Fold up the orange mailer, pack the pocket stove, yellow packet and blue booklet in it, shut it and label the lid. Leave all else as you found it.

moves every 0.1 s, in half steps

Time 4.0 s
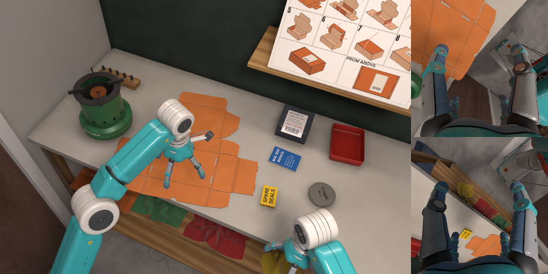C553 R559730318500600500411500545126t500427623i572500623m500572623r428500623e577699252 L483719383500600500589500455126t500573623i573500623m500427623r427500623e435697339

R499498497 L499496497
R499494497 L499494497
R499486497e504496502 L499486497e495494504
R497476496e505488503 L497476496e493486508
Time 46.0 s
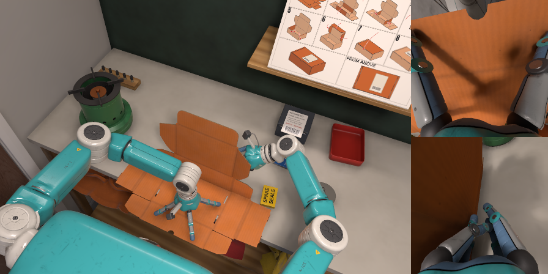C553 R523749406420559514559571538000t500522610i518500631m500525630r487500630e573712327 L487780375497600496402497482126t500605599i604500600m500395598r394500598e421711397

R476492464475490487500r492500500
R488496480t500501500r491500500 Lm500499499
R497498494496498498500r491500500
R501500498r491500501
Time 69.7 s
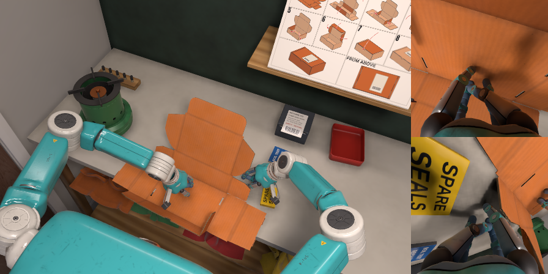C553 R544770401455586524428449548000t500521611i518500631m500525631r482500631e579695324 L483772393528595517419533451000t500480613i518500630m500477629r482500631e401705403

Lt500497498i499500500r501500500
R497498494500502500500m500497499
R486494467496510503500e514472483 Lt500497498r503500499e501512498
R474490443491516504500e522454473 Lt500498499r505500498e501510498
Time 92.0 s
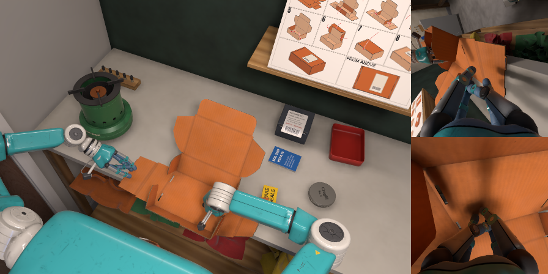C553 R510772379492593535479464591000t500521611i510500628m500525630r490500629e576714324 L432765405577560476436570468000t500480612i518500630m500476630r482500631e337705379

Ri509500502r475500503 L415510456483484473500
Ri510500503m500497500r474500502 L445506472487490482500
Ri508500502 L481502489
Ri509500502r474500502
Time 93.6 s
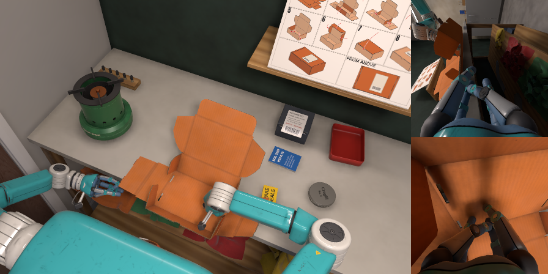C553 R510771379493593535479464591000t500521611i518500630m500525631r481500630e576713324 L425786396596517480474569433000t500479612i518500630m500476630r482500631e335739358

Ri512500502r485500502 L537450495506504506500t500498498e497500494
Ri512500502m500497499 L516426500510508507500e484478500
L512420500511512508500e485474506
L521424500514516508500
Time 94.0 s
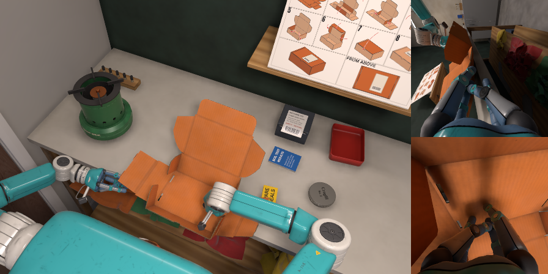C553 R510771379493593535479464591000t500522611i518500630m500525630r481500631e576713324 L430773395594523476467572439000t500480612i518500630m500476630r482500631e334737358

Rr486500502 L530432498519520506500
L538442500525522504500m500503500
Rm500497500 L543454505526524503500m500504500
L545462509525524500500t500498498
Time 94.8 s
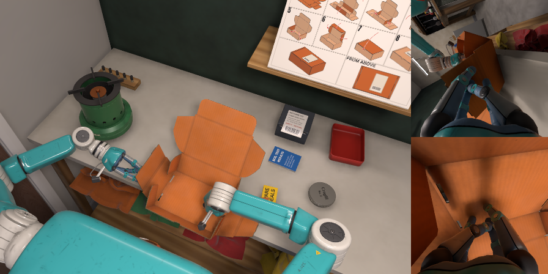C553 R510771379493593535479464591000t500522611i518500630m500525631r481500631e576713324 L447756397582540459451586484000t500481613i518500630m500478630r482500631e346732376

Rr488500502 L550488513531514497500t500498497m500502499
Ri511500502 L553490511532514499500t500498498
Ri510500502 L562494504531514501500t500497497e545490538
L555498500526510503500t500498498
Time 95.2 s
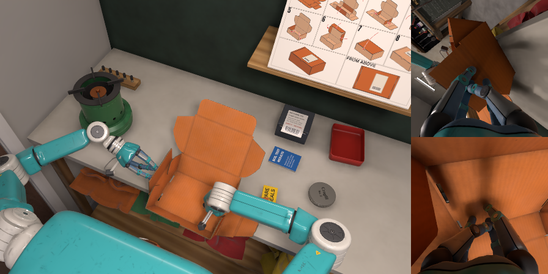C553 R510771379493593535479464591000t500522611i518500630m500525631r482500631e576713324 L459754399578549461451587510000t500480612i518500630m500477630r482500631e355731384

Ri509500502m500497499 L530500500t500498498m500503499
Lm500504499
L499500502500500500500m500504499
Lm500505499
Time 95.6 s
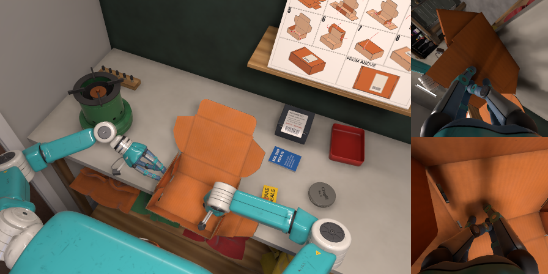C553 R510771379492593535479464591000t500522611i518500631m500525630r481500631e576713324 L463754399577551462451586516000t500480612i518500630m500477630r482500631e358730386

L502500501m500506499
Rr489500502 L498500504
L477500517503502499500m500507499
L452504533505504496500
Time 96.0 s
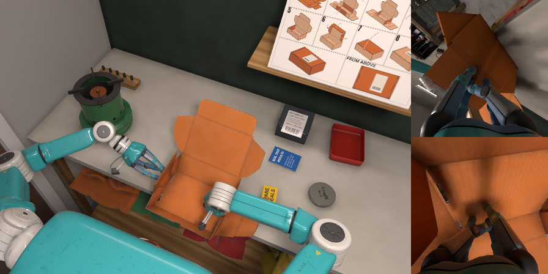C553 R510771379492593535479464591000t500522611i518500631m500525630r482500631e576713324 L460754400577552462451586518000t500480612i518500630m500478630r482500631e357730385

Rr487500502 L440506540506504494500m500503499
L437510541505504496500t500498498m500501499
Rm500497500 L441518538504504497500
L443526533502500501500
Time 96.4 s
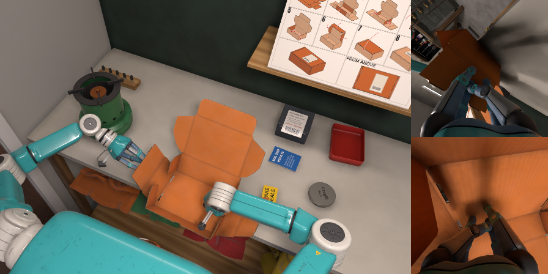C553 R510771379492593535479464591000t500522611i518500631m500525630r482500631e576713324 L447757408578550461455587522000t500480612i518500630m500477630r482500631e351730382

L448502524501492510500
L457466516504482518500e457442495
L469428506507474529500e453412499
L484406496508468536500e463394505
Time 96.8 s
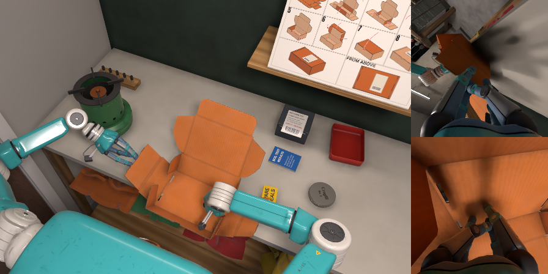C553 R510771379492593535479464591000t500522611i518500631m500525631r482500631e576713324 L437751412574561472442579518000t500480611i518500630m500477630r482500631e343719380

L507406479509466541500t500498498e483394514
Rr487500502 L530420462508464543500t500498499e507414524
L553440445508464541500t500498498
Rm500497499r486500502 L570458434507464538500t500498499m500503500
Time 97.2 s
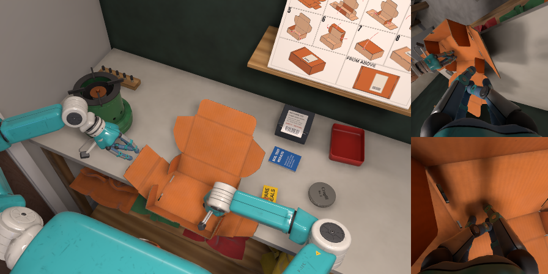C553 R510771379492593535479464591000t500522611i518500631m500525631r482500631e576714324 L442735404555583495417556505000t500479611i518500630m500476630r482500631e345701386

L579466429507464538500
L576468432508466536500
L548478458505476523500
L518492487
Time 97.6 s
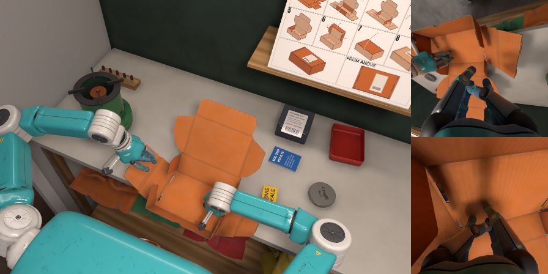C553 R510771379492593536479464591000t500522611i518500631m500525630r482500631e576714324 L456729392533594511407534488000t500479612i518500630m500476630r482500631e369694399

Rr486500502 L500498500499498502500t500498498
hold
hold
Rr486500502 Lt500499499
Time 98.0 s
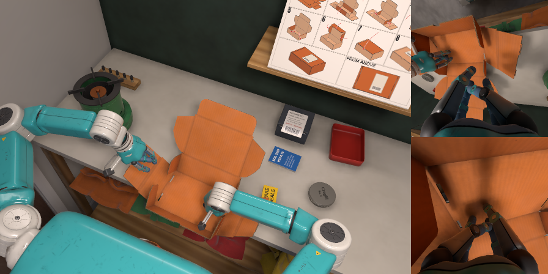C553 R510771379492593535479464591000t500522611i518500631m500525630r482500631e576714324 L456729391532594511407533487000t500479612i518500630m500476630r482500631e370694399

L501500503t500510507i507500501m500497500r493500501
Rr485500502 Lt500535519i525500502m500479501r475500501
Rm500497500 Lt500561519i542500497m500460496r458500497
Lt500579506i542500494m500455492r453500492
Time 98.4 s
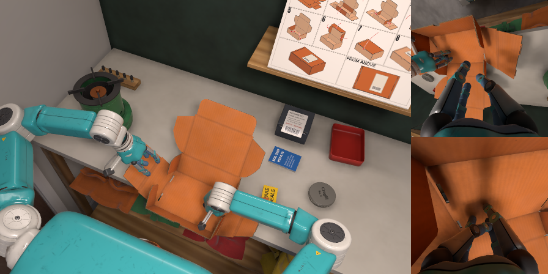C553 R510771379492593535479464591000t500522611i518500631m500525630r482500631e576714324 L456729391532594511407533487039t500511629i538500632m500459631r463500632e370694399

Lt500563495i534500491m500467491r465500491
Rr486500501
Lr491500496
Rr487500501 Lt500504498i505500498
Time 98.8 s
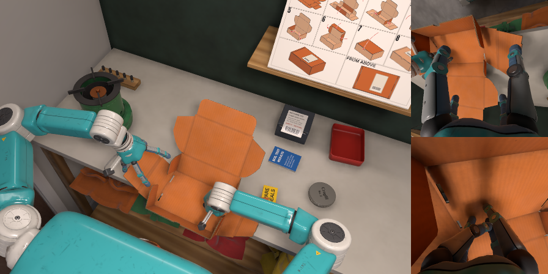C553 R510771379492593535479464591000t500522611i517500631m500525631r481500630e576714324 L456729391532594511407533487126t500573624i571500624m500427623r429500624e370694399

Rr486500502 L502500501t500497499i499500499m500504500r502500499
Rr484500502 L505506491502498501500t500488499i489500499m500513500r511500499
Rm500497499 L511512481502496501500t500488499m500513501r512500500
L513516475503496504500t500491499i490500499m500512500r511500500
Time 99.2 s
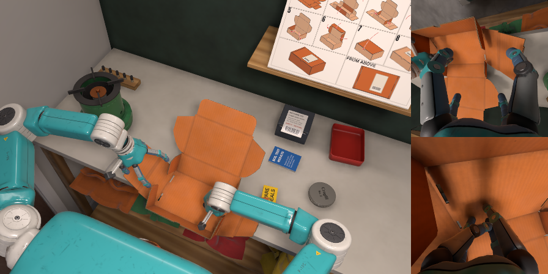C553 R510771379492593535479464591000t500522611i517500630m500525631r480500630e576714324 L457730389532594512407533486112t500563624i562500624m500437623r438500623e372694400

Ri511500502 L513516475503496504500t500493500i489500500m500512500r512500500
Rr491500502 L513516475503496504500t500494500i488500500m500512500r512500500
L512516477503496504500t500494500i488500500m500512500r512500500
Ri512500502r492500502 L512516477503496504500t500494500i488500500m500512500r512500500
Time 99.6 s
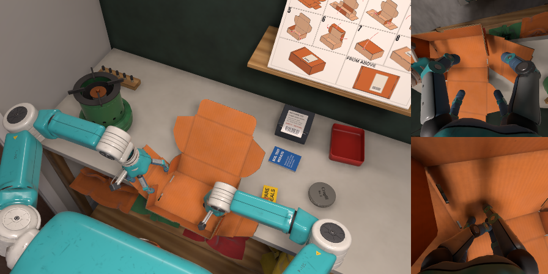C553 R510771379492593535480464591000t500522611i517500631m500525630r480500630e576714324 L459734384528595515406531483091t500555624i550500623m500451623r451500623e378696402

Ri510500502 L512516474501496503500t500493500i488500500m500512500r512500500
L512518474501496503500t500492500i488500500m500512500r512500500
Rr489500502 L512518477504496502500t500491500i488500500m500512500r512500500
Ri511500502 L513516475503496504500t500491500i488500500m500512500r512500500
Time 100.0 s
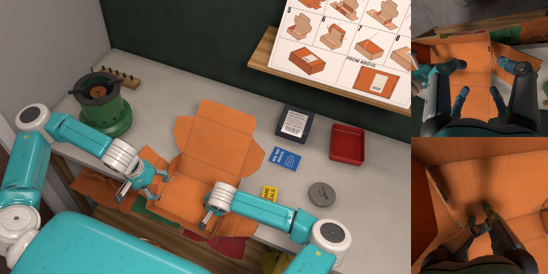C553 R510771379492593535480464591000t500522611i518500631m500525630r481500630e576714324 L462738378526595518406529481068t500546624i536500623m500464623r464500623e385698403

Ri513500502m500497500r490500502 L513516475503496504500t500489500i489500500m500511500r511500500
Ri511500502 L513516475503496504500t500488500i495500500m500505500r506500500
Ri510500501r491500502 L512516474t500487500i496500500m500504500r504500500
Rr492500502 L511518476501496503500t500497499i495500499m500505499r505500499
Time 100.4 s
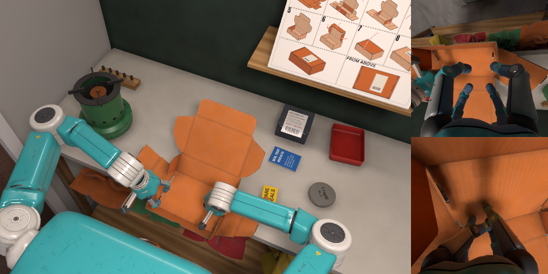C553 R510771379492593535480464591000t500522611i518500631m500526631r482500631e576714324 L464742372523595520406527479045t500532624i527500623m500473623r474500623e394699403

Ri512500502r491500502 L512518477503496504500t500490496i482500493m500518493r517500493
Ri511500502r490500502 L513516475503496504500t500497499i497500499m500503499r503500499
Ri510500502r489500502 L513516475503496504500t500489497i490500496m500510496r510500496
Ri511500502m500497499 L512520477503496504500t500502502i508500503m500491503r491500503
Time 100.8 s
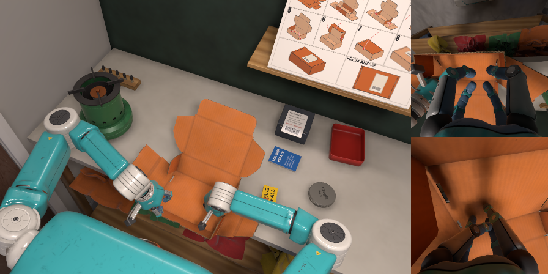C553 R510771379492593535479464591000t500522611i518500631m500526631r482500631e576714324 L467746367520595523406525477028t500524621i518500620m500483620r483500620e403702403

Ri512500502r490500501 L511520479502496501500t500501502
Ri513500502r489500502 L511522481501496503500
Rm500497499r491500502 L511524483503496504500
L512526486503496504500e533504490
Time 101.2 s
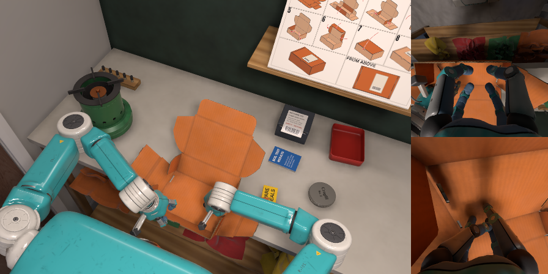C553 R510771379492593535480464591000t500522611i518500631m500525630r482500631e576714324 L469751362517595525406524474037t500526623i524500623m500476623r475500623e411705401

L511528488503496504500e528490495
L509528487503496504500e529496493
Rm500497500r490500501 L510528490501496503500e525510491
L509524500
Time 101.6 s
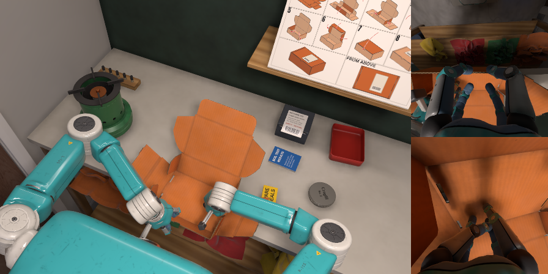C553 R510771379492593535480464591000t500522611i518500631m500525630r482500631e576713324 L471757359514595528407522472037t500526623i525500623m500475623r475500623e417705399

Rr489500501 L508520511500498500500
L508518515
Ri514500502 L508518515
L509518516
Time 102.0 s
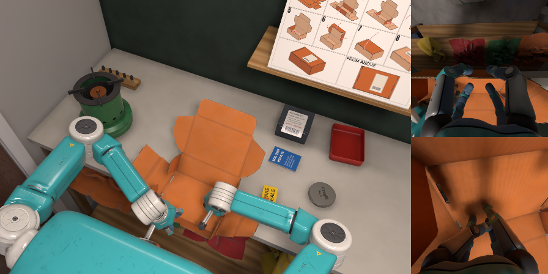C553 R510771379491593535480464591000t500522611i517500631m500525631r483500631e576713324 L473762362514595528407522471037t500526623i525500623m500475623r475500623e416707399

Ri515500502 L509518516
Ri514500501 L508518515
Rr488500501 L506518515
L504510509
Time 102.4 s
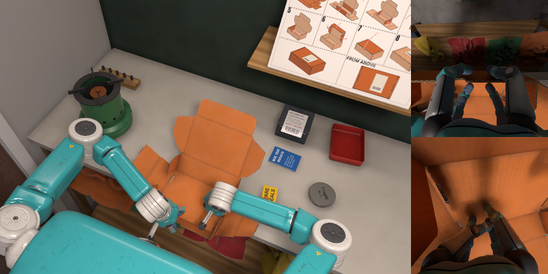C553 R510772379492593535480464591000t500522611i518500630m500525631r483500631e576713324 L475766365514595528407522471037t500526623i525500623m500475623r475500623e415709399

Ri515500502m500497499
Ri517500502 L501500503
Ri512500502r487500501
Rr487500501 L502498501t500496499i497500500m500503500r503500500
